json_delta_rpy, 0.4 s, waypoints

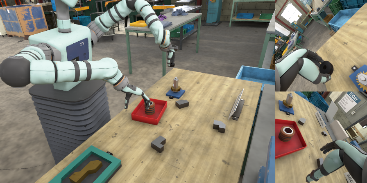R 522 -203 142, -1 0 -100, 94 35 -1, 75, tips 13 -5 105, 17 83 106, 3 83 105. L 560 248 168, 0 0 -100, -12 -99 0, 31, tips 13 -16 104, 18 -62 105, 3 -59 105. Base. Camera 806 -830 594, -35 80 -48, 93 37 -6

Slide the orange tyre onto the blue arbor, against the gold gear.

{"right": {"position": {"x": 0.1, "y": -0.6, "z": -0.2}, "thumb": {"thumb_x": -0.2, "thumb_y": 0.1, "thumb_z": 0.0}, "index": {"index_x": -0.1, "index_y": 0.3, "index_z": -0.1}, "middle": {"middle_x": 0.1, "middle_y": 0.5, "middle_z": 0.8}}, "left": {"position": {"x": 0.1, "y": -0.6, "z": 0.4}, "grip": 0.20, "thumb": {"thumb_x": 1.1, "thumb_y": -12.0, "thumb_z": -2.0}, "index": {"index_x": -1.0, "index_y": 9.5, "index_z": -2.0}, "middle": {"middle_x": 0.3, "middle_y": 2.5, "middle_z": -0.9}}, "base": {"forward": -6.7, "left": -119.2, "turn_left": 5.5}}
